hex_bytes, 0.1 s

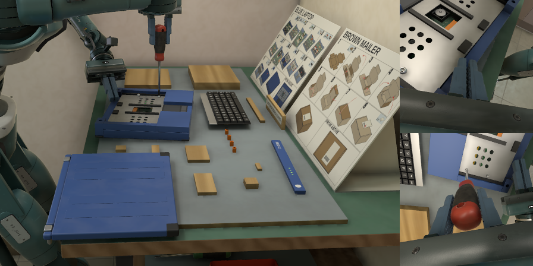R -102 302 1443, 0 100 0, -90 0 -44, 33. L -229 457 1399, 34 56 -75, -91 0 -41, 3. Base. Camera 506, 1 37 93, 100 -3 0

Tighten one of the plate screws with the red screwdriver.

8027FD827802800836D56800800800800800800F0A800800800
